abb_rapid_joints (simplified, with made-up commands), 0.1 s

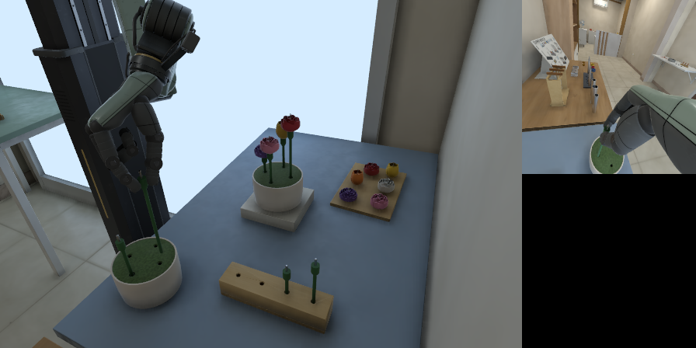R joints 37 12 115 -36 -97 77, 436 -420 249, 33 -23 -92, -52 -85 3, 1, tips 19 41 148, 22 68 150, 8 55 76, -13 52 67. Torso joints 732. Camera 802 -736 525, -37 76 -53, 91 41 -5
MoveAbsJ [37.5,11.5,115.0,-36.2,-96.7,77.3], v10, fine, tool0;
g_MoveTo 1.3;
Set_thumb [19.2,40.7,148.0];
Set_index [22.1,67.7,149.9];
Set_middle [8.5,54.5,76.1];
Set_ring [-13.5,52.1,67.4];
Set_torso [732.5];

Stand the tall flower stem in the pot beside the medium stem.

MoveAbsJ [39.1,10.2,116.4,-36.3,-96.6,76.1], v200, fine, tool0;
g_MoveTo 0.0;
Set_thumb [20.6,52.7,144.8];
Set_index [23.7,56.2,146.0];
Set_middle [8.4,54.0,76.2];
Set_ring [-13.5,52.2,67.5];
